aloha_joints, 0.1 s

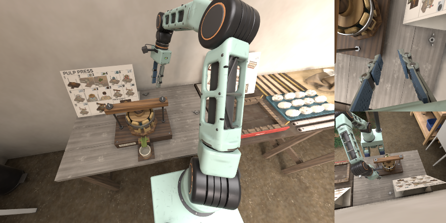R joints 19 38 32 75 -5 77 -104, 568 76 235, -12 23 -97, 91 41 -2, 39. Torso joints 338. Base. Camera -5 120 668, 62 -12 -78, -19 -98 0
[0.325, 0.659, 0.561, 1.312, -0.086, 1.342, -1.810, 0.28, 0.338, 0.000, 0.000, 0.000]

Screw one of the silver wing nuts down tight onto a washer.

[0.227, 0.785, 0.509, 1.196, -0.132, 1.288, -1.703, 0.28, 0.338, 0.000, 0.000, 0.000]
